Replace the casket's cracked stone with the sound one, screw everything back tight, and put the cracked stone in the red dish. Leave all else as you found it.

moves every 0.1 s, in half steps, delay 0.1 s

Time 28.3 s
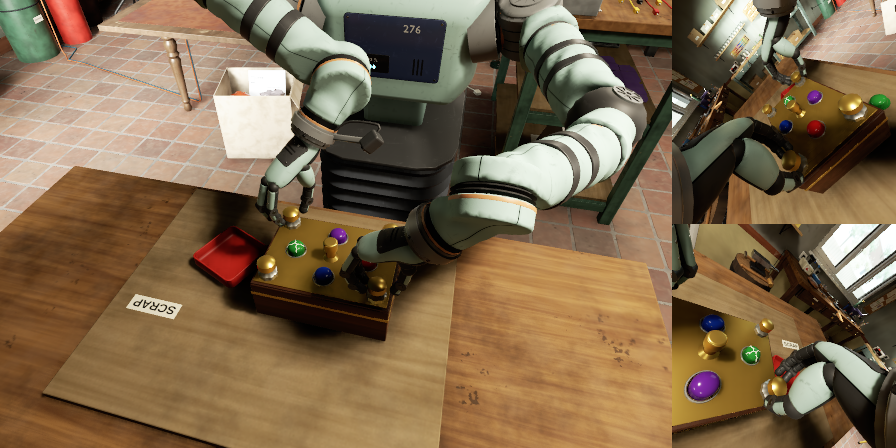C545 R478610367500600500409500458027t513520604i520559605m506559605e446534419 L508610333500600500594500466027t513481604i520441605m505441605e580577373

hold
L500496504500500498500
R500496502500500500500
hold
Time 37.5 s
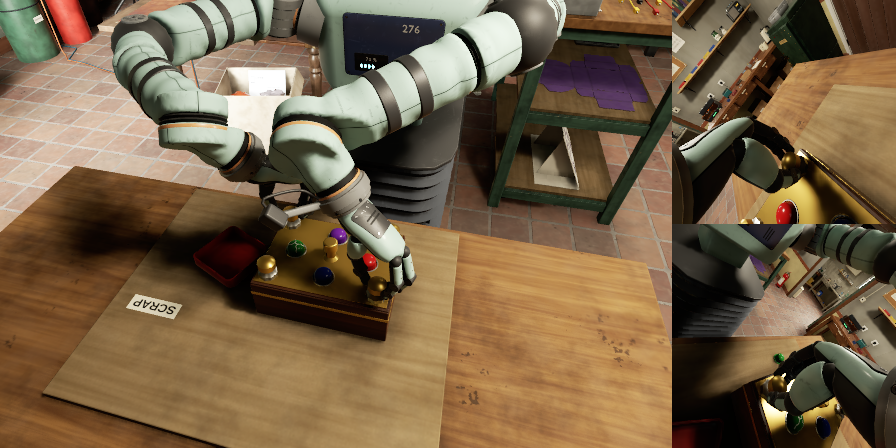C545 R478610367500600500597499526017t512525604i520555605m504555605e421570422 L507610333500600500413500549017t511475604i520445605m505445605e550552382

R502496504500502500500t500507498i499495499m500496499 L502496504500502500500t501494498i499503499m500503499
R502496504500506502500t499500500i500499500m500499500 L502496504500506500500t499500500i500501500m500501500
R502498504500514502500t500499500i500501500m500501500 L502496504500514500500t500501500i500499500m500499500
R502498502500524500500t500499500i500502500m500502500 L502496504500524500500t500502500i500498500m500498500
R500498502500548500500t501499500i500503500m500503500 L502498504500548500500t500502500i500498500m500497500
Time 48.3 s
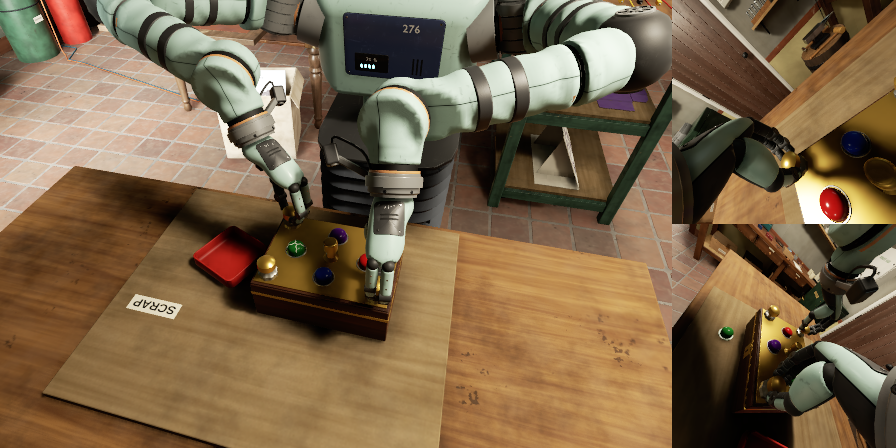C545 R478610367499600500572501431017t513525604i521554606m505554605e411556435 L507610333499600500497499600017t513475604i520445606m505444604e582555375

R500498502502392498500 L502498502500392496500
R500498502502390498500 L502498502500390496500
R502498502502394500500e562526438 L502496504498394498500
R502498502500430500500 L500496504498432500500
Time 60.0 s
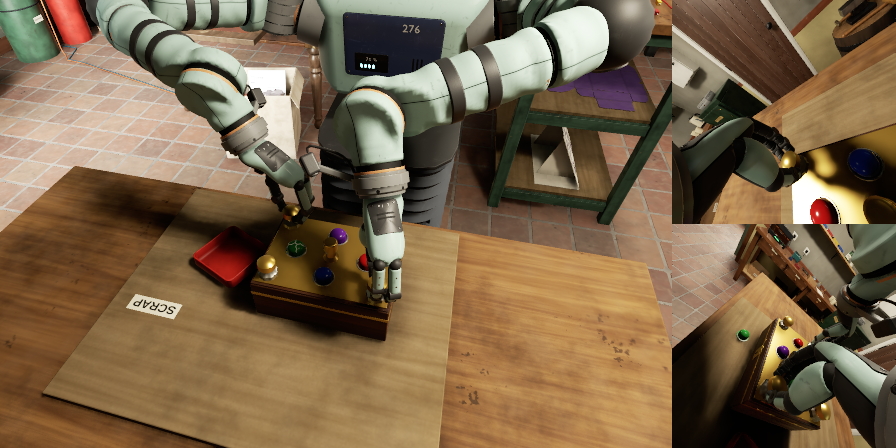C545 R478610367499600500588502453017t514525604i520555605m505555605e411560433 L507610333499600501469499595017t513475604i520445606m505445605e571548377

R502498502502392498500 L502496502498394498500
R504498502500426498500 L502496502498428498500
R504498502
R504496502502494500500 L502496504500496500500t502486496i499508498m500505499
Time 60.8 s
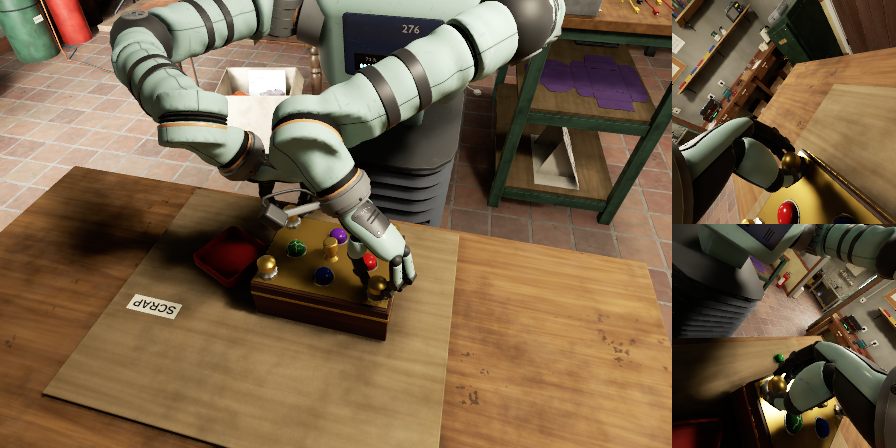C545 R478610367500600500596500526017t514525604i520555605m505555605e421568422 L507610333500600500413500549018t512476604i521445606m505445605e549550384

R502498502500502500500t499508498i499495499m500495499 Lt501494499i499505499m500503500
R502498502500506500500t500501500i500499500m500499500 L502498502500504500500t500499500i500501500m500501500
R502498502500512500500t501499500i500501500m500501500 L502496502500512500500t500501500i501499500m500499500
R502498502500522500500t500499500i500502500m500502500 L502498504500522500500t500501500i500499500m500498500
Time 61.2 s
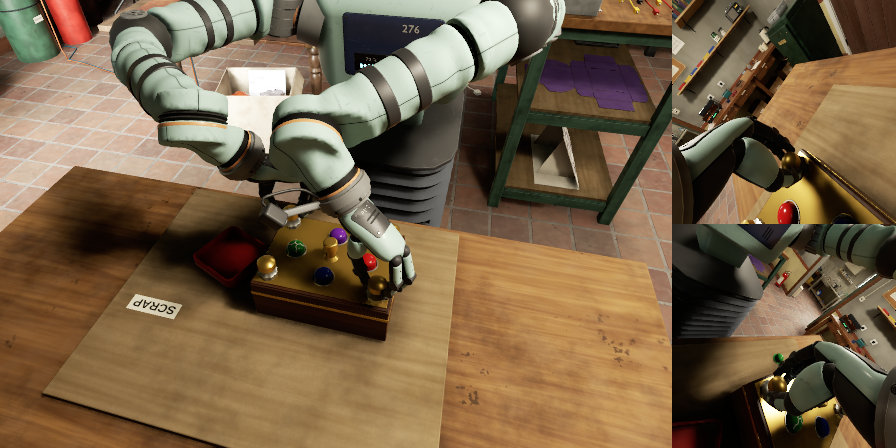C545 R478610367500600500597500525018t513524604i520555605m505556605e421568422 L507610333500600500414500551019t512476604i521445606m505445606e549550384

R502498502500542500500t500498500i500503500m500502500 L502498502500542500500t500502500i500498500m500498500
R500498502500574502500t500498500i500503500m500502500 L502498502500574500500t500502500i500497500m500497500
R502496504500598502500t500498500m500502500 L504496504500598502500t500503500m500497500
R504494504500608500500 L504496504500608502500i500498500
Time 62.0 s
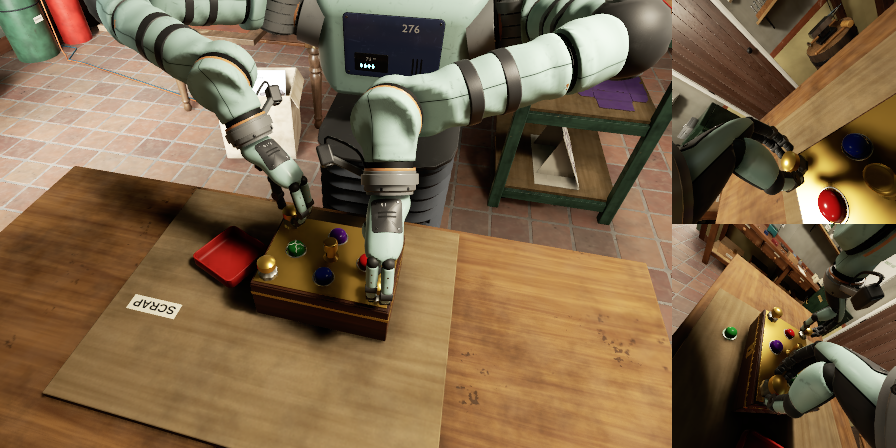C545 R478610368499600501561501421026t513521604i520559606m505559605e411554435 L507610334501600500512500599028t512480604i520440606m505440606e582552375

R500496500498610500500t500499500m501500500 L504500500500608502500
R502496500498610502500 L504498500500608502500
R502496500500612502500e591442449 L504498500502610502500
R500496500500612502500 L502498500502610502500
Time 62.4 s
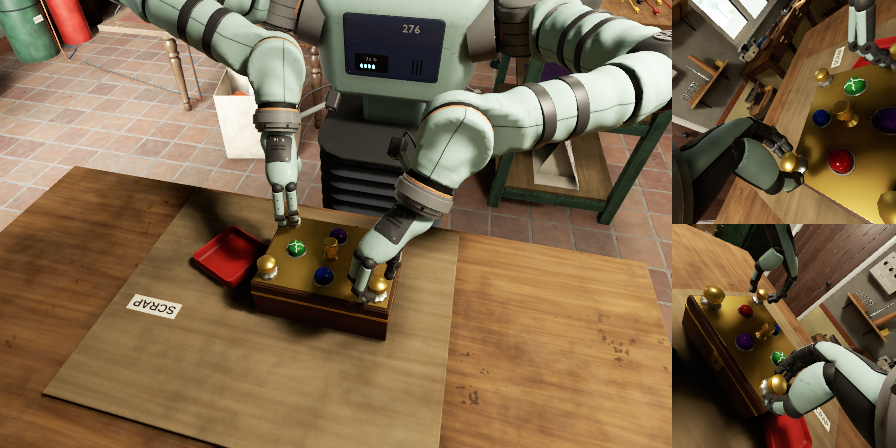C545 R478610368501600501485501401027t513520604i520559606m505559605e421543430 L507610333502600499581499559027t512481604i520441605m505440606e595563374

R500496500500610504500 L500498500502610502500
R500496502500610504500 L498498502500610500500
R500496502500598502500 L498498504500596502500
R500494504500556502500 L498498504500556502500
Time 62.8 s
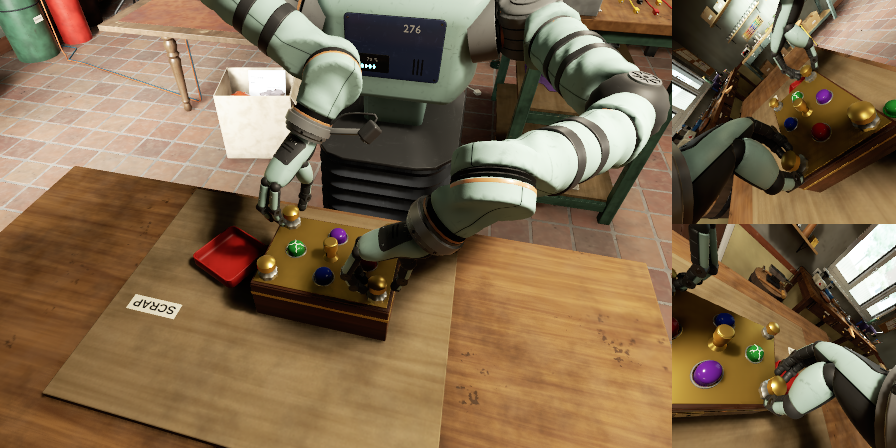C545 R478610367501600501417501445027t513520604i520559606m506559605e444532421 L508610333501600500598499480028t512481604i520441605m505440606e585574373

hold
R500496504500502500500 L499496506
hold
Rt500503500i500495500m500496500 Lt500496500i500503500m500505500
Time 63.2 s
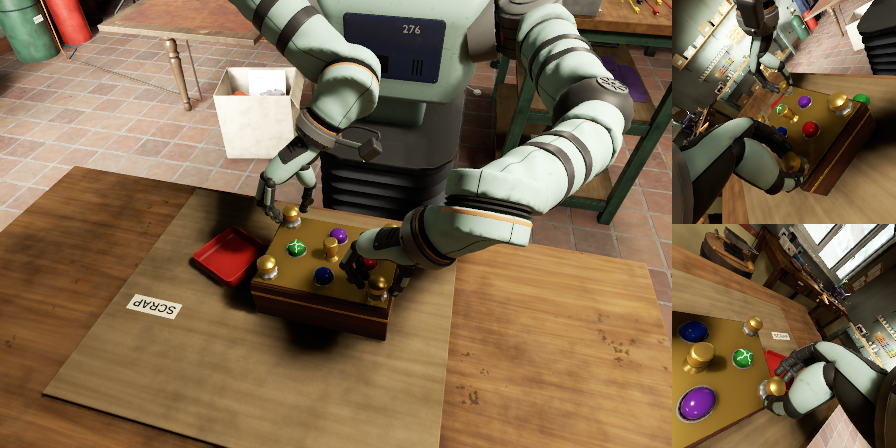C545 R478610367500600500406500467027t513520604i520559606m506559605e452530420 L508610333499600500590501457028t512481604i520441605m505440606e577574373

Rt500504500i500494500m500494500 Lt500495500i500504500m500506500
R500498502500498500500
Rt499500500i499498500m500498500 L500496504500498498500t500496500i500504500m500502499
Rt500506499i499496499m500497499 Lt500498499i500501500m500502499
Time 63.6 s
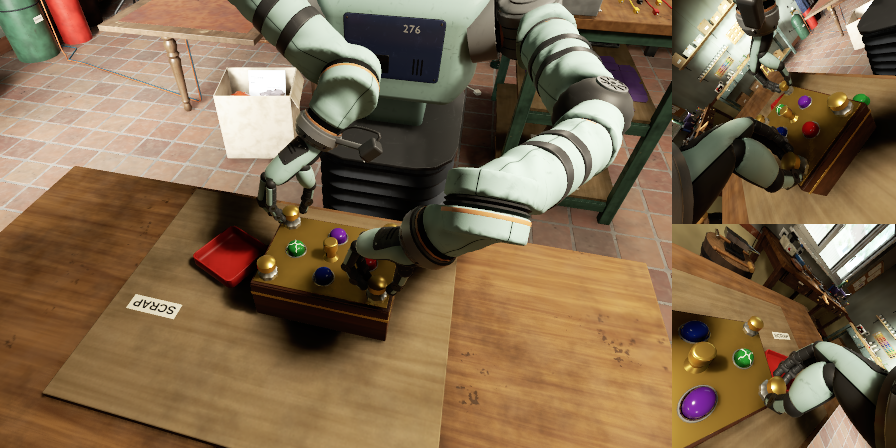C545 R478610367500600501406500467021t513522604i521555606m506555606e452530420 L508610333500600500590500457021t512478605i520443605m505444606e577574373

R500496502500498500500t501512497i499493498m499495497 L500496504498498500500t501492498i500503499m500505498
R502498502500494500500t501516495i499492497m499493496 L500496502498494500500t502486495i499505498m500508497
R500496504500480500500 L502496504500480500500t502484495i499506498m500509497
R500496504500460500500t502516495i498491497m500492497 L502496504500460500500t502484495i499506498
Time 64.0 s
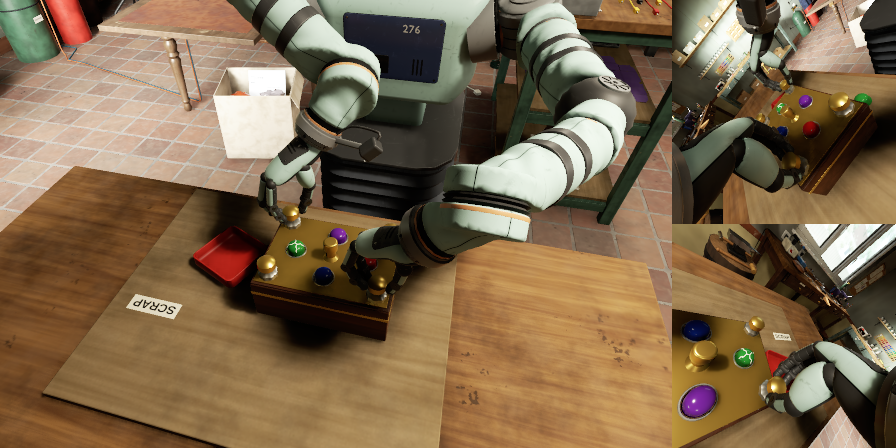C545 R478610367500600501407500464018t513523604i520554605m505554605e451530420 L507610333500600500591499459019t512477604i520445605m505445605e578574373

R500498502500428500500m500492498 L500496504500428500500e564484502
R498498504500404498500t501515496 L500496504500402500500
R498498504500394498500 L500496504498392500500
R500498504500392498500 L500496504498392500500
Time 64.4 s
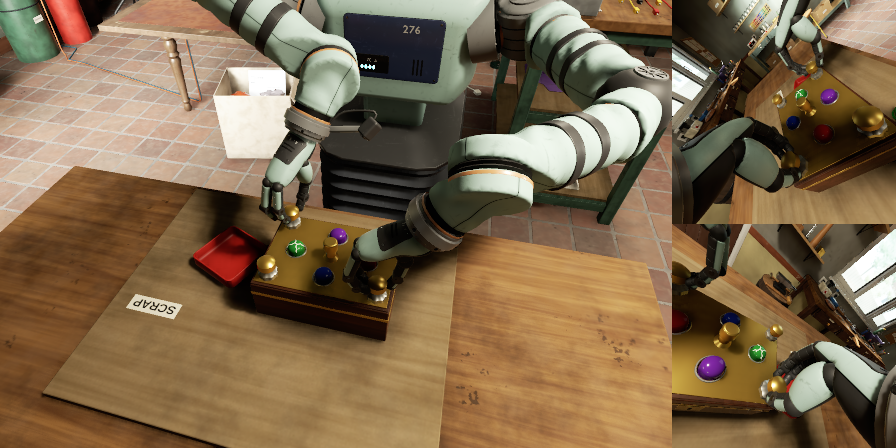C545 R478610367500600501435501424017t514524604i520554605m505554605e436535423 L508610333501600500600499509018t513476604i520445605m506445605e591570373

R500498504500392498500 L500496504498392502500
R500498504500390498500 L500496504500392502500
R500498504500390498500 L500496502500392502500
R498500502500392498500 L500496502498392500500
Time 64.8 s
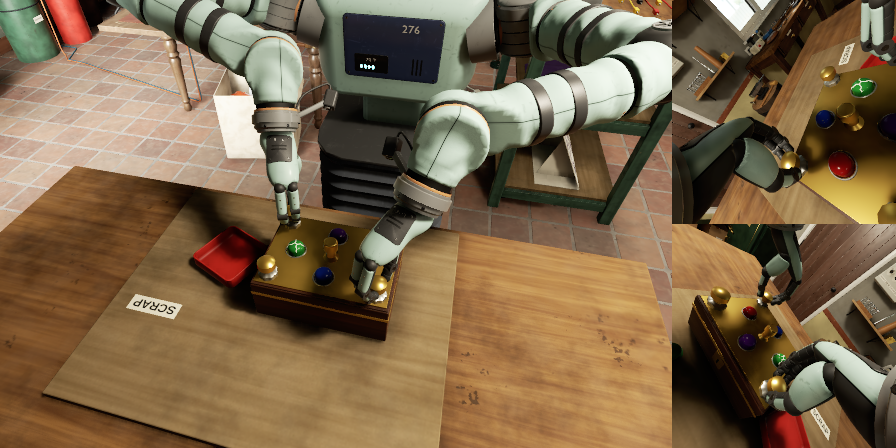C545 R478610368499600501512501401017t514524604i520554605m505554605e416547432 L507610333500600501562499579018t513475604i520445605m506445605e593557375

R498500502500392498500 L500496502498390498500
R500498502500392498500 L500496502498390498500
R500498500502392498500 L500496502498392498500
R500498502502404498500 L500494502500406498500
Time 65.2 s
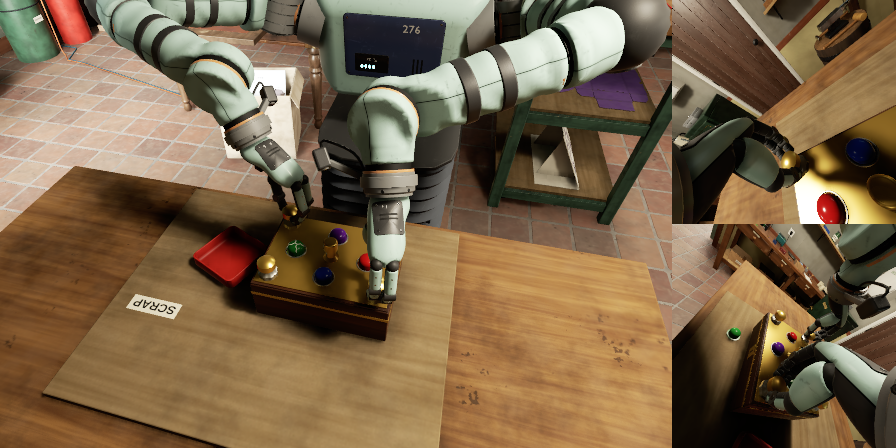C545 R478610367499600500580501440017t513524604i520554605m505554605e411558434 L507610333499600500484499599018t513476604i520445605m506445605e575548377

R502496502500444498500 L500492502500446498500
R502494502t499514495 L500492502500482498500
R502494504 L502490504
R502494504
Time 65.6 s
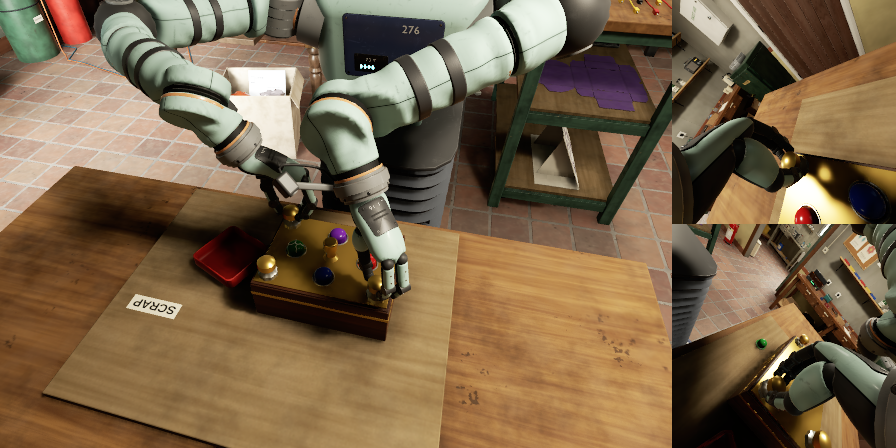C545 R478609367500600499598500482017t514525604i520554605m505554605e413565429 L507609333500600500443500582018t513476604i520445605m506445605e562546380

hold
hold
R502496502 L502496502
Lt500485496i499507499
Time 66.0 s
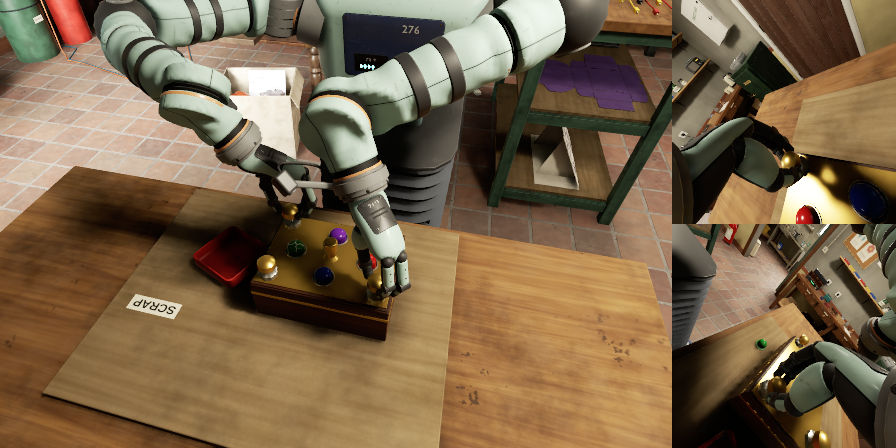C545 R478609367500600500598500481017t512524604i520554605m505554605e413565429 L507609333500600500443500582018t513476604i520445605m506445605e561546380

hold
hold
hold
hold
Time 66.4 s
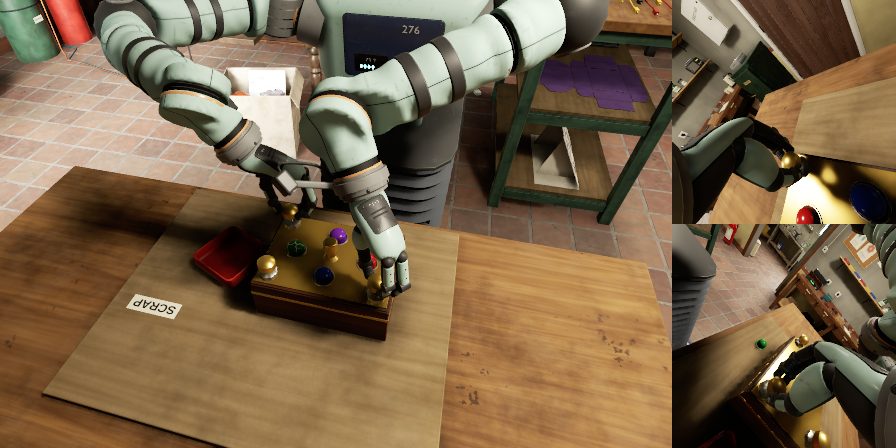C545 R478609367500600500598500481017t512524604i520554605m505554605e413565429 L507609333500600500443500582018t513476604i520445605m506445605e561546380

R504494502 L504496504
hold
hold
hold
R502482504t502515496 L504480496500502500500
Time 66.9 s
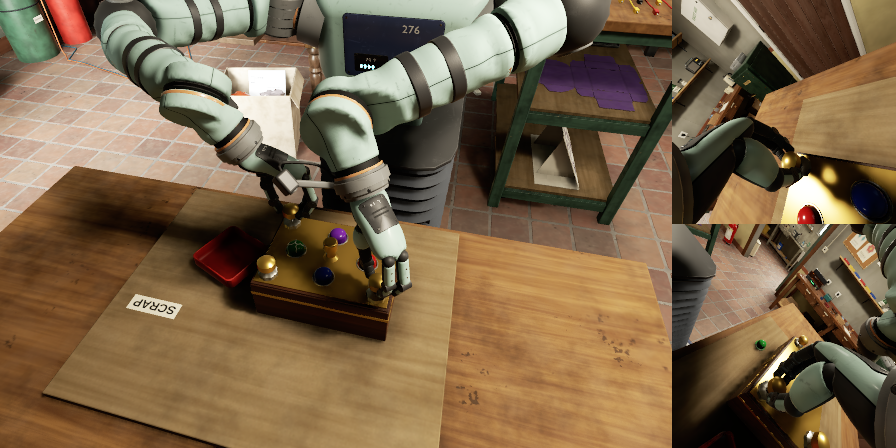C545 R478609367500600500598500481017t512524604i520554605m505554605e414565429 L507609333500600500444500583018t513476604i520445605m506445605e562545380

R499472508500502500500 L507468485500510500500
R488480523500516500500 L512482475498536500500
R478498540500534500500 L517504464500560500500
R473514549500546500500e458480562 L516516460500570500500e566538477
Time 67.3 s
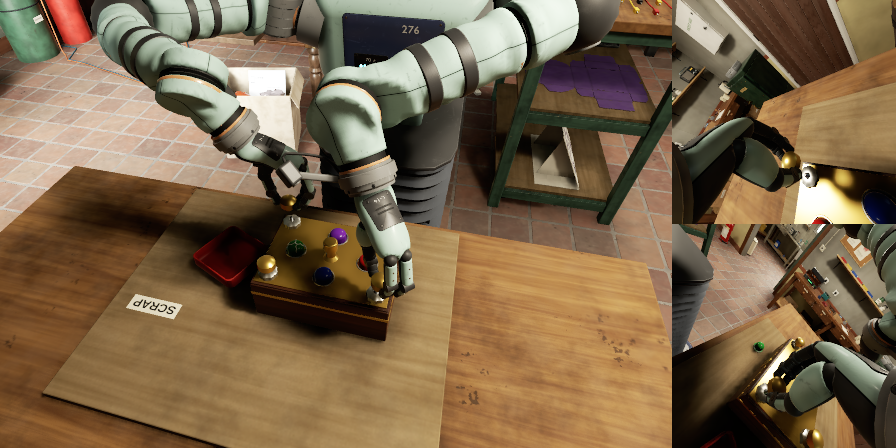C545 R477605369500600500597500476017t512524604i520554605m505554605e412563432 L508605330501600500454500589018t513476604i520445605m506445605e566545379

R471524549500550500500e460478568 L516524460500572502500
R470530547502552500500 L515528464500574502500
R474536543502554500500 L515532466498574500500
R481544534500554500500 L513536471498574500500
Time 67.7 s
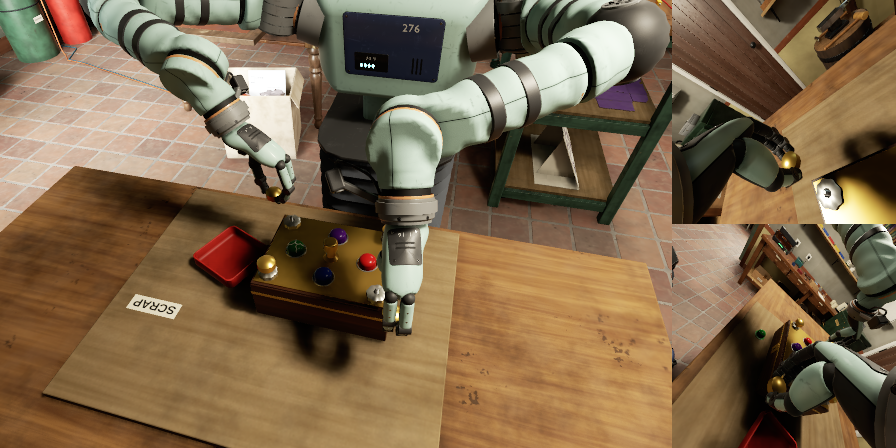C545 R470611380500600500582500442017t513524604i520554605m505554605e403558447 L511610321501600501506499600018t513476604i520445605m506445605e581554375

R488552525500552500500 L510540479500574502500
R493554515500550500500 L507544487500574502500
R499552506500546500500 L505548493500570502500
R502542502500528500500 L504550498500560502500
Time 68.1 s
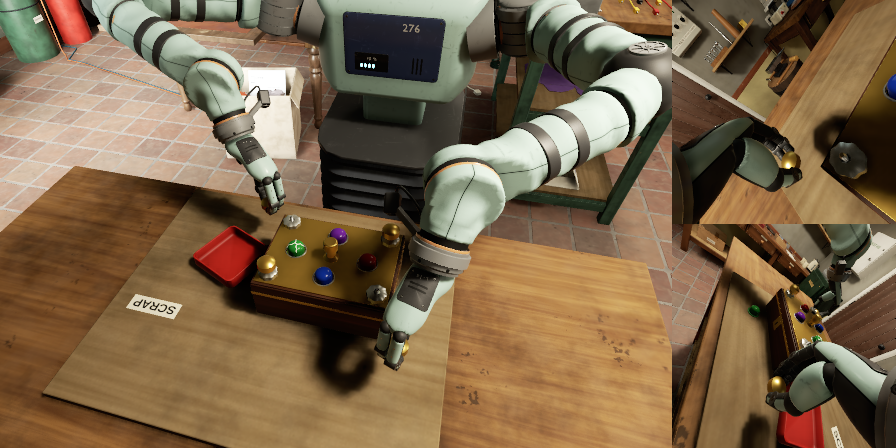C545 R467622385500600500553500415017t513524604i520554605m505554605e400559452 L513620316501600500558499581018t513476604i520445605m506445605e589566373

R502534500500512500500 L502548500500546502500
R500524502 L500536504498526500500
R500514502 L500524504498510500500
L502510504
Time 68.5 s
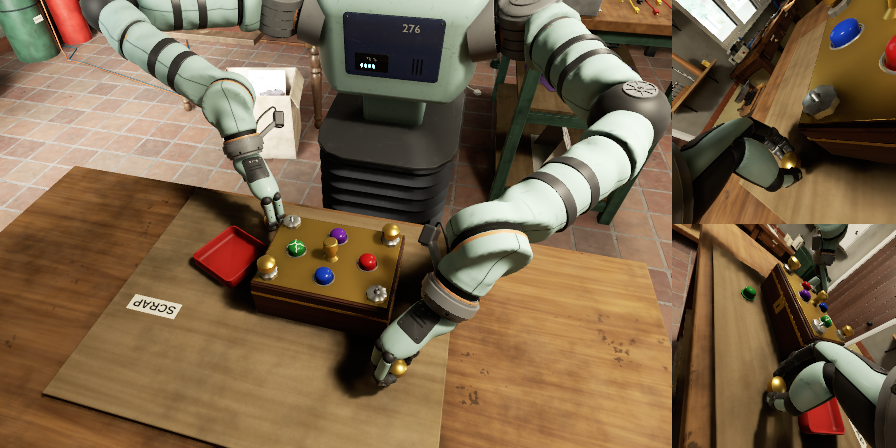C545 R467631385500600501541500409017t513524604i520554605m505554605e401564449 L513630315501600500582500557018t513476604i520445605m506445605e590577373

hold
hold
L500498502
hold
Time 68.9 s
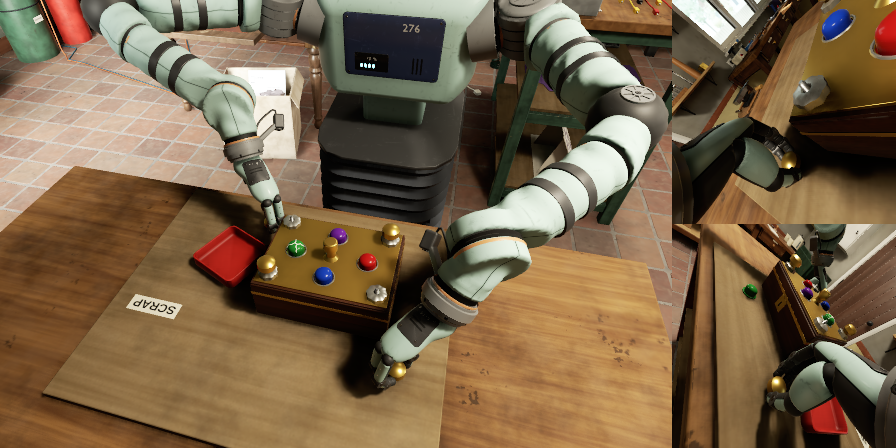C545 R467632385500600501541500409017t513524604i520554605m505554605e401565449 L513632315500600500583500556018t513476604i520445605m506445605e590578373

hold
R500498502 L500496504
hold
hold
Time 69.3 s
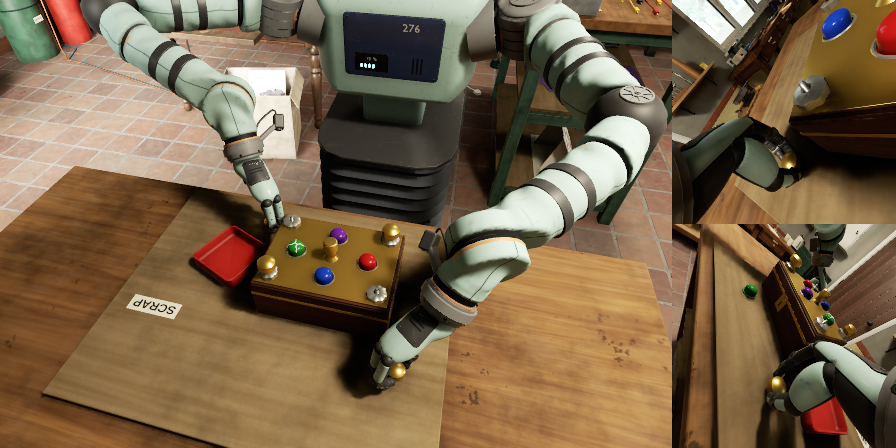C545 R467632385500600500541500409017t513524604i520554605m505554605e401565449 L513632315500600500583500556018t513476604i520445605m506445605e590578373

Rt501512497i499494499m500494498 Lt500489497i499505499m500506498
Rt500504499i500498499m500498499 Lt500496499i500502499m500502499
Rt500499500i500501500m500501500 Lt500501500i500499500m500499500
Rt500499500i500501500 Lt500501500m500499500
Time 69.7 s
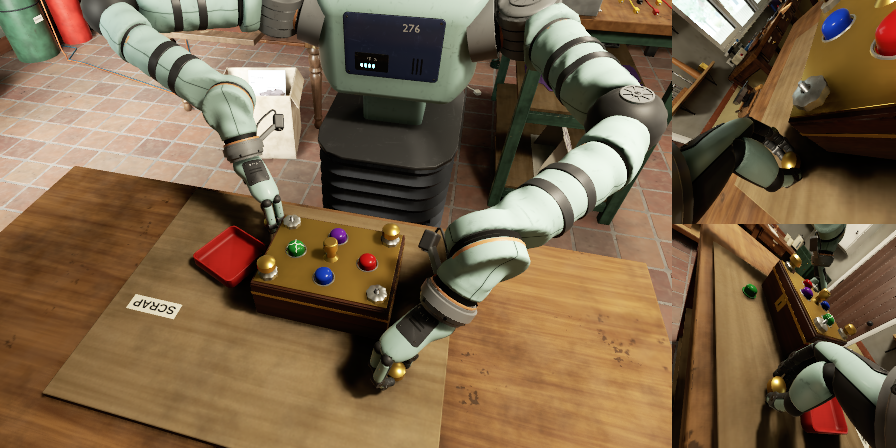C545 R466632385500600500541500409018t513523604i520554605m505554605e401565449 L513632315500600500583500556019t512477604i520444605m506444606e590578373

Rt500498500i500502500m500502500 Lt500502500i500498500m500498500
Rt500498500i500502500m500503500 Lt500502500i500497500m500498500
Rt500495500i500506500m500507500 Lt500506500i500494500m500494500
Rt500490500i500510500m500511500 Lt500510500i500491500m500491500
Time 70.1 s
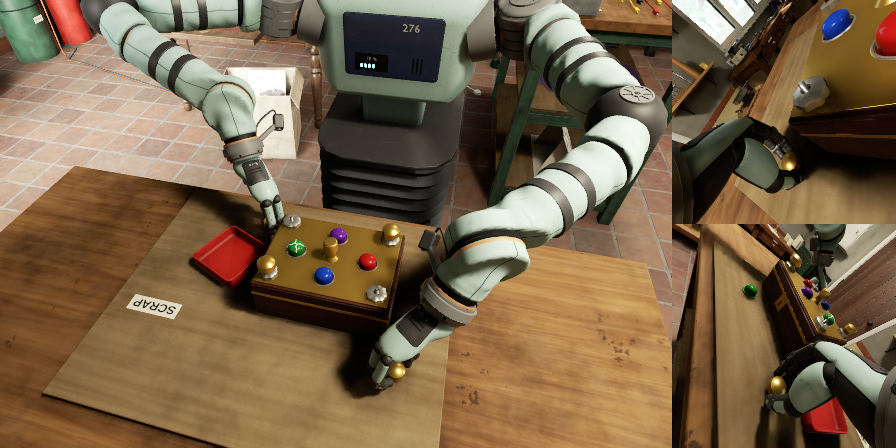C545 R466632385500600501541500409023t513521604i520556605m505557605e401565449 L513632315500600500583500556024t512479605i520442605m506442606e590578373

Rt500492500m500509500
hold
Lt500502500
Ri500501500
hold
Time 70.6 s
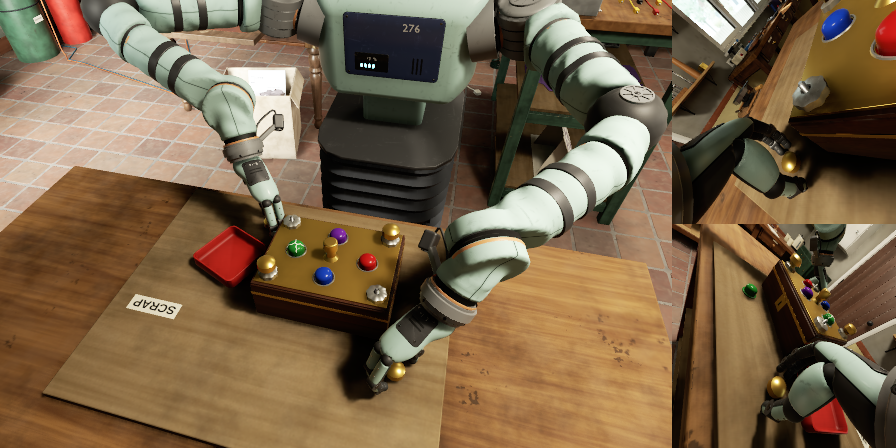C545 R466632385500600501541500409042t512512604i520566605m505567606e401565449 L513632315500600500583500556042t512488605i520434605m506434606e590578373

hold
R500494502 L500494502
R500476502500502500500 L500482502
R502456502500508500500 L500464504500502500500
R504438498500534502500 L502442504500518500500
R503428492500562502500 L503426506500536500500
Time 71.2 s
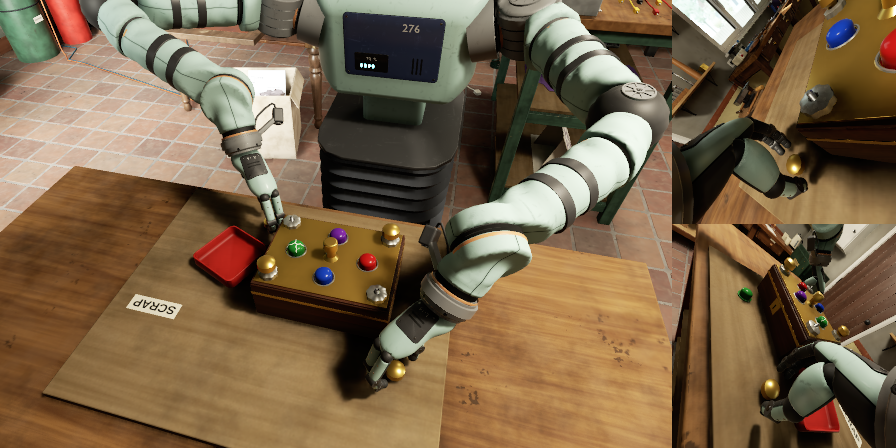C545 R466627385500600501539500408042t512512604i520566605m505567606e401562450 L513628315500600500583500556042t512488605i520434605m506434606e590576373

R505432473500576500500e535454450 L503416514500548500500
R507444453500578500500e554452432 L503416528502554500500e486490501
R510458439498578502500e569456421 L501436554502558500500e500482502
R511468433498578502500e580462418 L502462578502558500500e516484502
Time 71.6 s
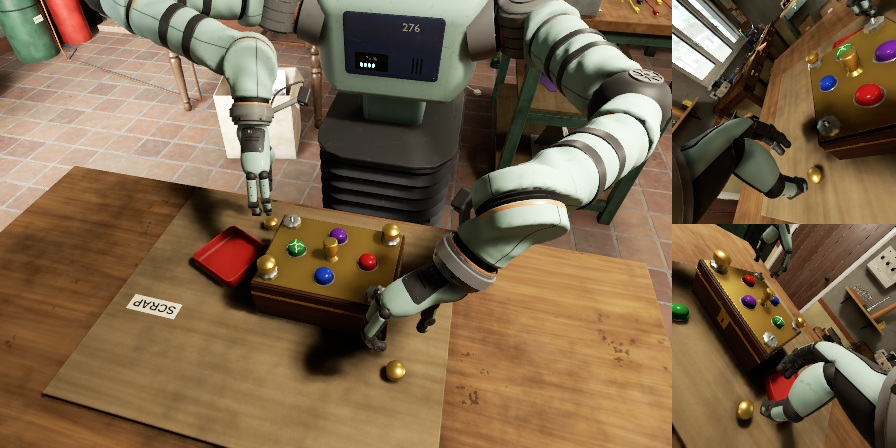C545 R467614379501600501487501401042t512512604i520566605m505567606e408552441 L513611318500600499597500526042t512488605i520433605m506434606e588573373

R511470429498578502500e589462423 L505470590500556500500
R509474429500576502500 L505478596502558500500
R509474431500576502500 L503480596502558500500
R509474431498578502500 L503484592502554500500
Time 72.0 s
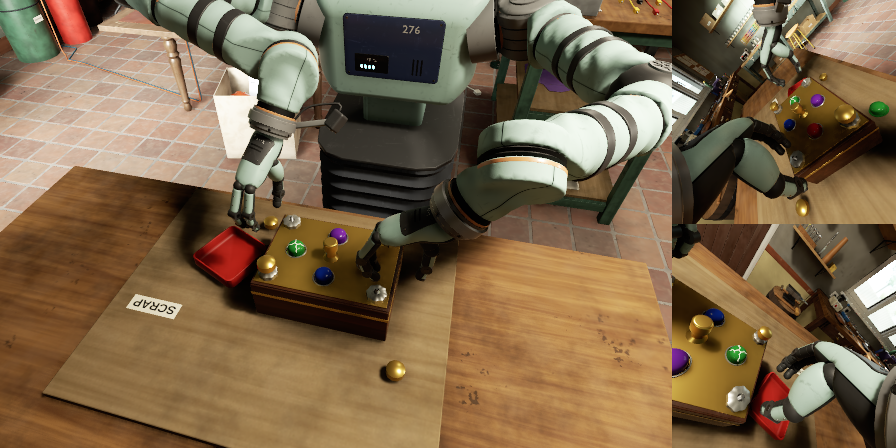C545 R469608363501600501435501424042t512512604i520566605m505567606e426544425 L514605336500600499598500482042t512488605i520433605m506434606e594570374

R509474429498578502500 L502488582502548500500
R507480431498572502500 L501494570502542498500
R507494449498548500500 L501504548502524498500
R503508472498522500500 L501514528
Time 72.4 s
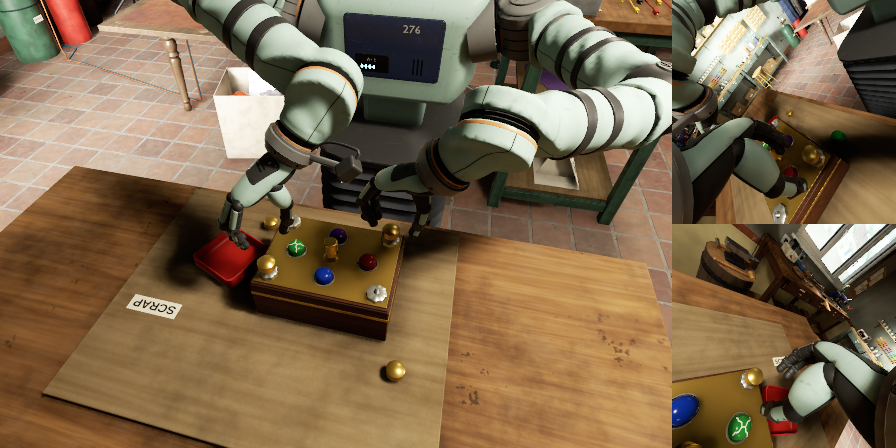C545 R471603348500600501404500472042t512512604i520566605m505567606e451542413 L514602354500600499585500447042t512488605i520433605m506434606e595571374

R499510488 L497512514
R498504498498502500500 L497504508502500500500
hold
R500498502
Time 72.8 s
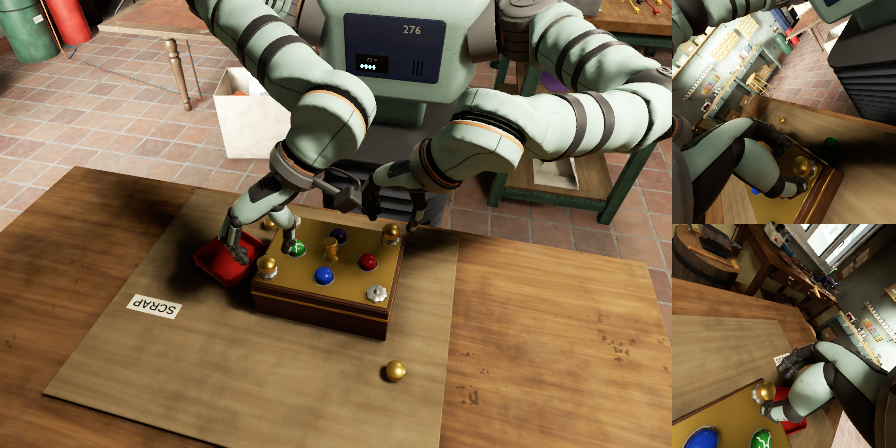C545 R471605343500600501402500482042t512512604i520566605m505567606e457545411 L514605357500600500583500445042t512488605i520433605m506434606e596572374

R500498502
hold
hold
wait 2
R498496504
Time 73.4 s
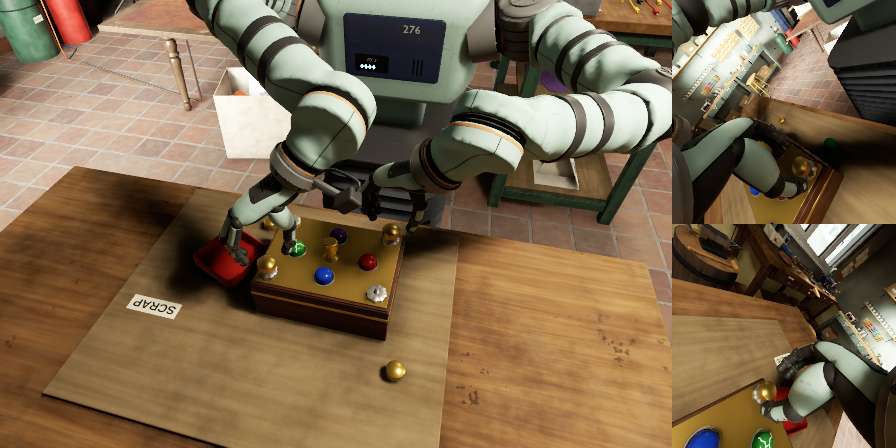C545 R471605343500600500402500482042t512512604i520566605m505567606e457545410 L514605357500600500583500445042t512488605i520433605m506434606e596573374

R496496504
L498498504
hold
hold
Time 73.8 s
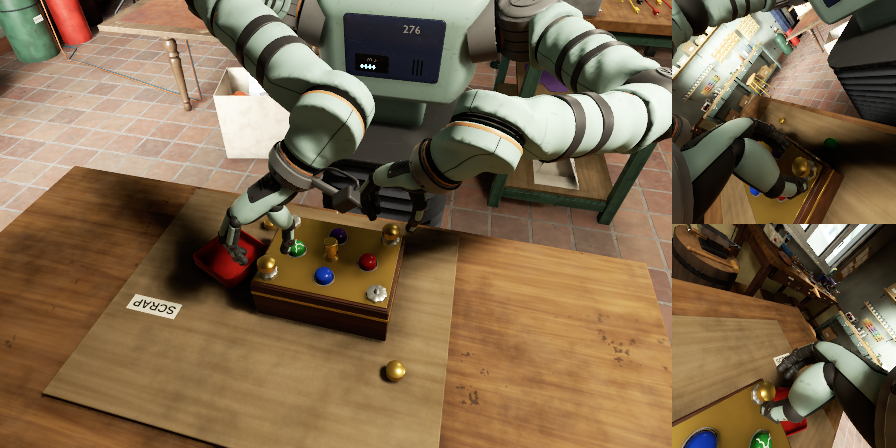C545 R471605343500600500402500482042t512512604i520566605m505567606e456545411 L514605357500600500583500445042t512488605i520433605m506434606e596573374

hold
R500506504t500506500i500494500m500494500 L500504502t500494500i500506500m500507499
R500514504t500512500i500489500m500488500 L500514502t500488500i500511500m500512499
R500518502t500512500i500488500m500488500 L500518502t500487500i500512500m500513500
R500518502t500501500i500499500m500499500 L500518502t501497500i500501500m500501500
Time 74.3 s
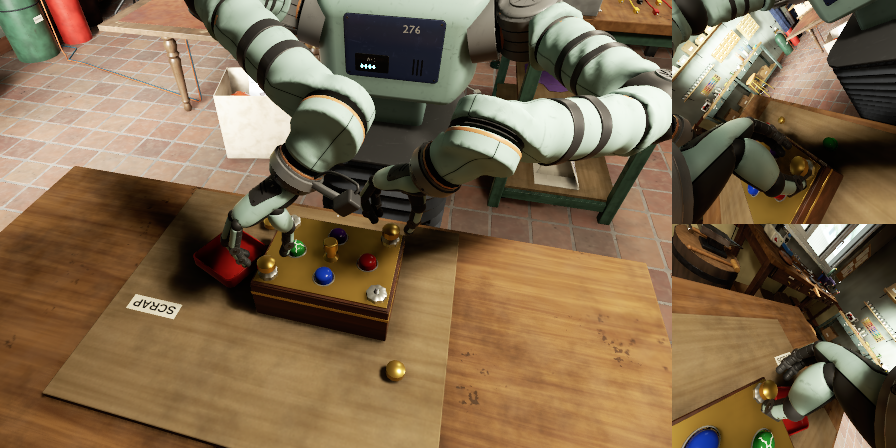C545 R471607343500600500402500482033t513516605i520562606m505562606e456546410 L514607357500600500583500445032t512484605i520438605m506439605e596574374

R498514504t501506499i499496499m500497499 L498512504t501492498i499504499m500503499
R498508504t500500499i500498500 L498506504t500501500i500502500m500501500
Rt501507498i499494499m500494498 Lt500495499i500505499m500505499
R498498504500498500500t501512497i499493498m500493498 L500500502500498500500t501490497i500505499m499506498
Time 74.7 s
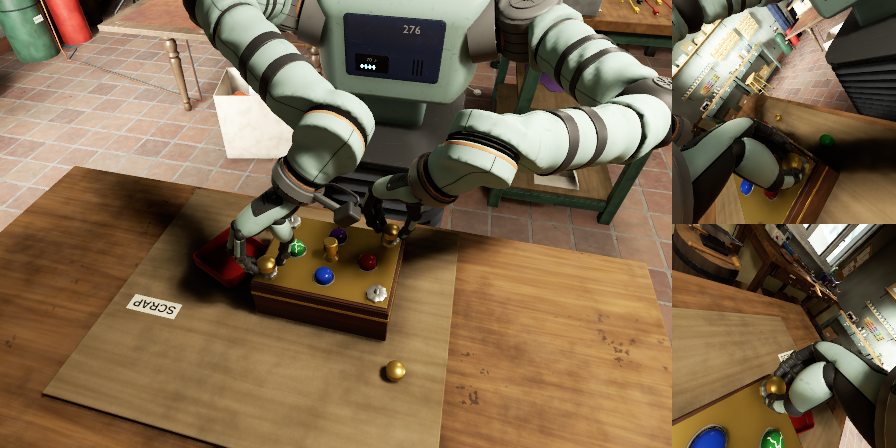C545 R471610343500600500402500482021t513522604i520556605m505556605e456548410 L514610357500600500583500445020t513477604i520444605m506444605e596576374

Rt501514497i499493498m500493498 L500498502t501485495i499506498m499508497
R500496502500496500500 L500498502500496500500
R500496502498482500500i499493498 L498498504498484500500t501486496i499506498
R498498504498464500500t501513496 L498498504498464500500i499507498
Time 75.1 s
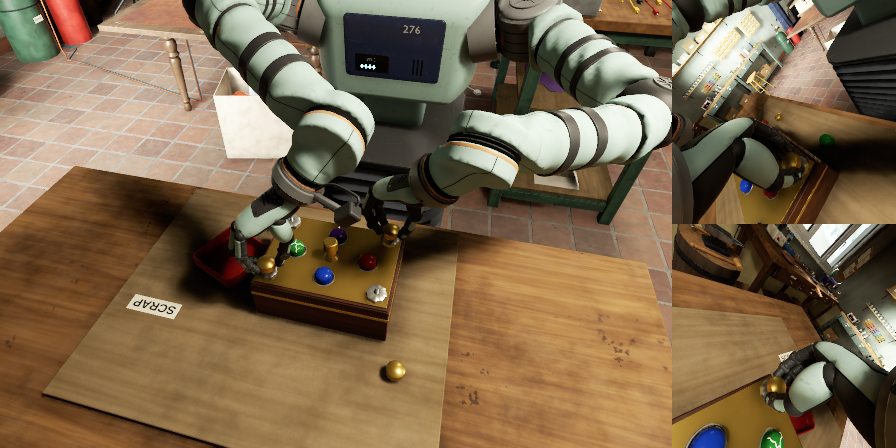C545 R471610343500600501402500480018t513524604i520554605m505555605e456548410 L514610357500600500584500446017t513476604i520446605m505446605e597576374

R498498504500434500500t501514496i499492498m500493498 L498498502500432498500t502485496
R498498504502406500500 L498498502500406498500
R498498504502394498500t500514496m500493497 L498498502500394500500
R498498502500390498500 L500498504500390502500
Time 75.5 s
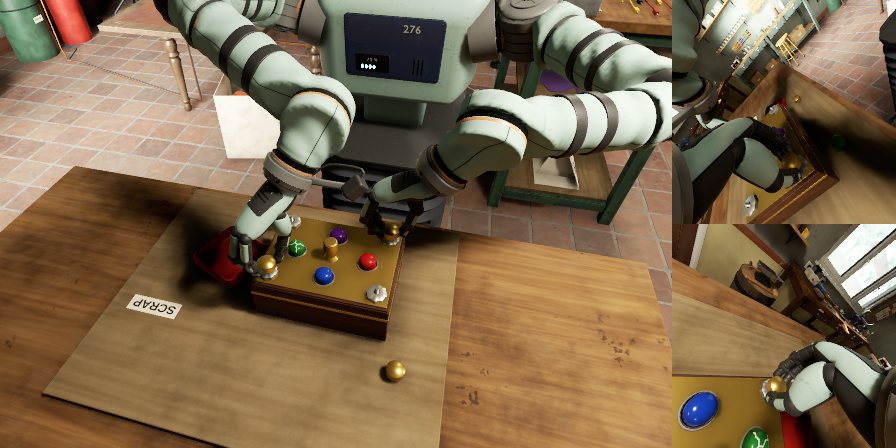C545 R471610343499600500422500438018t514524604i520555605m505555605e442548414 L514610357501600500600499491017t512476604i520446605m505446605e605572376

R498498502500390498500 L500498504498390500500
R498498504500390500500 L498498502500390500500
R498498504500390500500 L498498502500390500500
R498498502500390498500 L500498502498390500500
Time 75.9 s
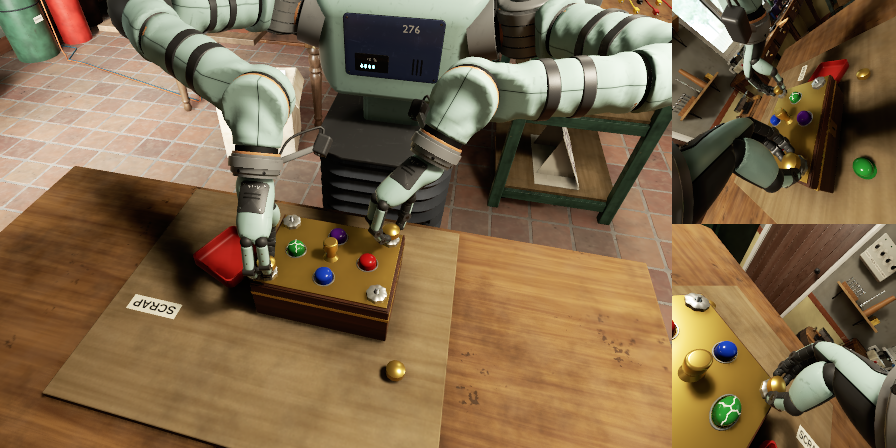C545 R471610343499600501493501400018t513524604i520555605m505555605e423557422 L514610357501600501574499567017t512476604i520446605m505445605e606561378

R498498502500390498500 L500498502498390498500
R498498502500390498500 L498498502500390498500e392432507
R498498500502390498500 L500498502500388498500
R500498502502390498500 L500498502498390498500t504486495m500508497
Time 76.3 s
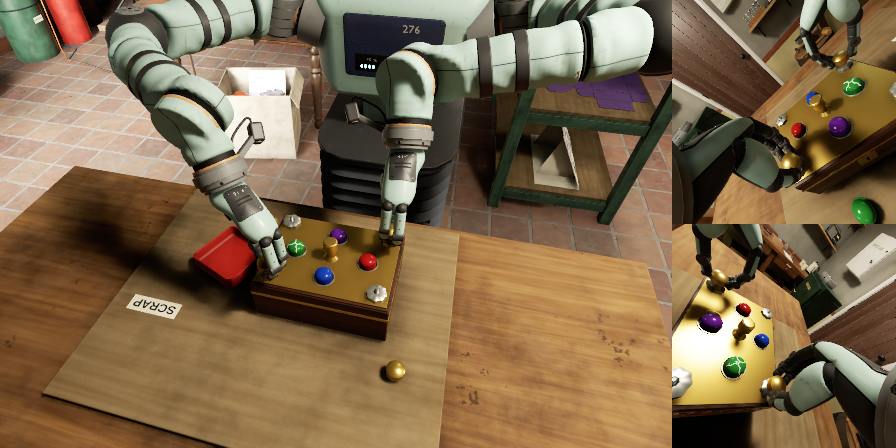C545 R471610343499600500569501428017t513525604i521555605m505555605e419569423 L514610357499600501500499600017t512475604i520446605m505445605e587548377

R500498502502392498500 L500500504500394496500e380434544
R502496502500400500500e618508434 L500500504502400496500e367420575
R502498504500434500500 L500496502500432498500e400442564
R503500506502474500500t499512496i498490497 L498494502498472500500
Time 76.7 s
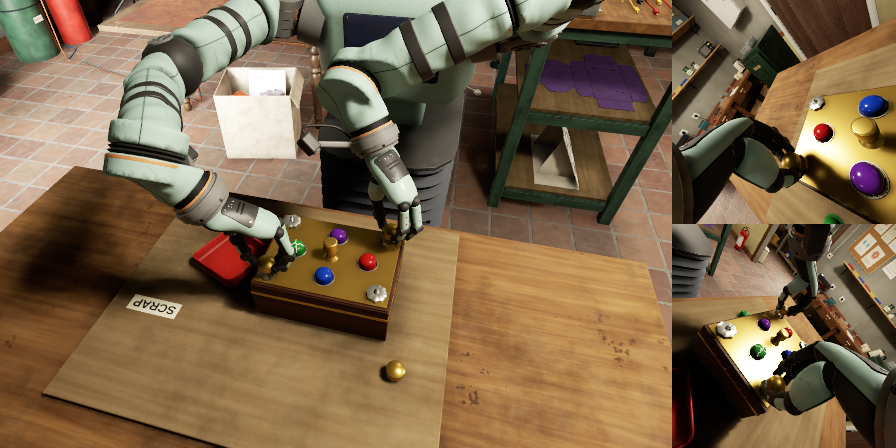C545 R471610343500600500600500499017t514525604i521556606m505555605e436575412 L514610357500600501429500570017t513475604i521446605m505446605e562532388

hold
R502498504500500502500t500511497i498491497m500493498
R500498504t500511497i498493498m500495499 Lt502488497i498507498m500506498
R500498504500504500500t500505499i499497499m500498499 L500496502500504500500t501495499i499503499m500503499
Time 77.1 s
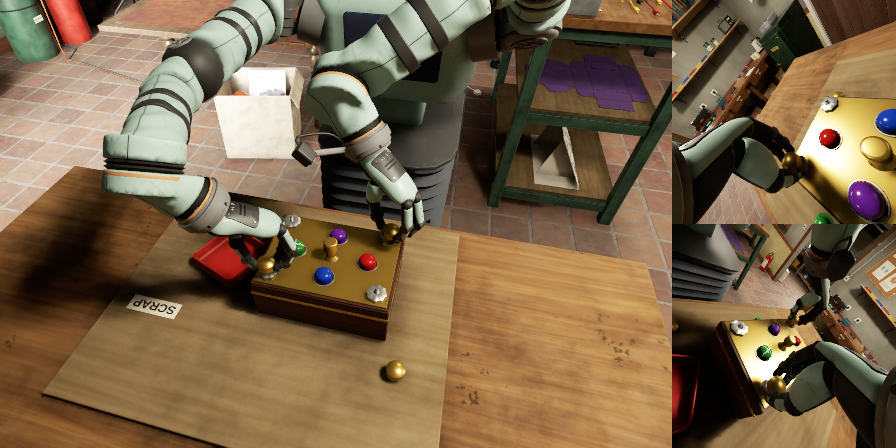C545 R471610343500600500599500511017t513524604i521554605m505554605e442574409 L514610357500600500421500561017t513475604i521446605m505446605e556529391

R501498506500508500500t500500499i500501500m500501500e494514503 L500496502500508500500t500501500i500499500m500499500
R501500506500516500500t500499500i500501500e483522508 L500498502500516500500t500501500
R500498504500528500500t500498500i500502500m500502500 L500498502500528500500t500502500i500498500m500498500
R500498504500558500500t500498500i500502500m500502500 L500498504500558500500t500502500i500498500m500498500
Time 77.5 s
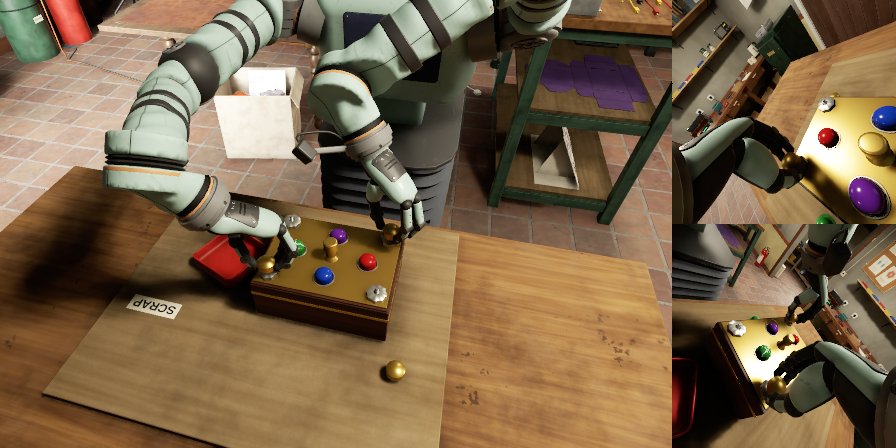C545 R471610343500600500600500504020t512523604i521556605m505556605e439577411 L514610357500600500425500566020t513477604i520444605m505444605e558529391

R500498504500590500500t500497500i500503500m500503500 L502498504500590500500i500498500m500498500
R500496504498606500500 L502496504500606500500
R502496504498610500500t501499500i500502500 L502496502502608500500
R504496502498610498500 L504498502502608500500
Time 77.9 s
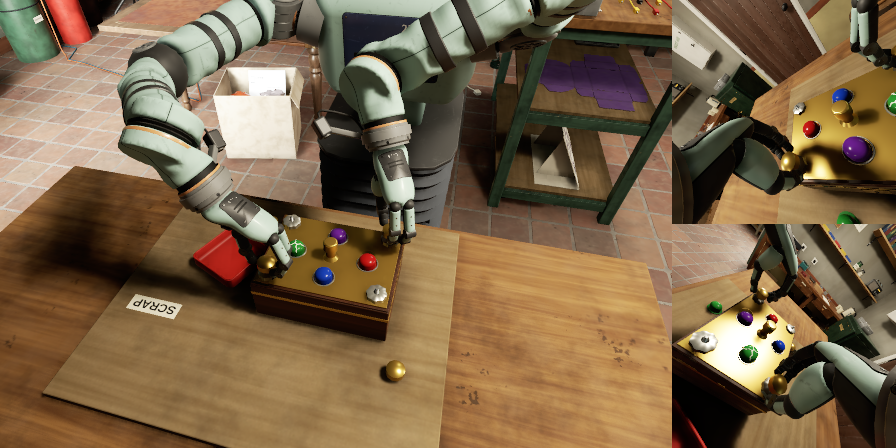C545 R470610343499600501585501447026t512520604i521559606m505559605e423579420 L514610358501600500476500597024t513479604i520442605m505442605e574531385

R504496502498608498500m500499500 L504498500500610502500
R504496502500608498500 L504498500500610502500
R502496502500610498500t500499500m501500500 L504498502502610502500
R502496502498608500500 L502498502502606502500t500501500i500499500m500499500
